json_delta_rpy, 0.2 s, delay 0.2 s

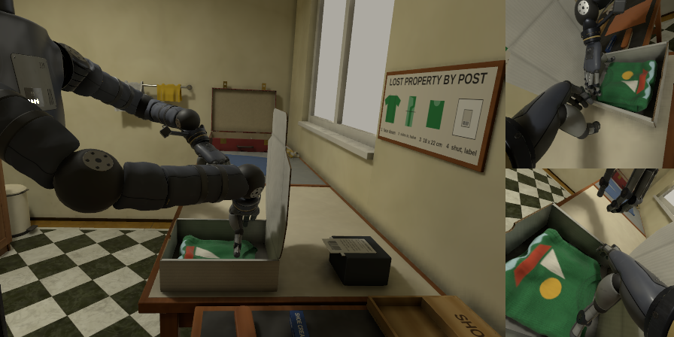R 565 19 61, -1 0 -100, -3 100 0, 96, tips 15 -36 106, 21 130 107, 4 130 108, -12 131 105, -30 124 84. L 491 169 158, 7 -6 -100, -76 65 -9, 39, tips 14 -20 125, 21 -74 125, 4 -74 125, -12 -74 122, -28 -76 110. Base. Camera 556 -754 442, 5 97 -23, 100 -4 5

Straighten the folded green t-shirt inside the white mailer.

{"right": {"position": {"x": 0.1, "y": 0.2, "z": -15.1}}}
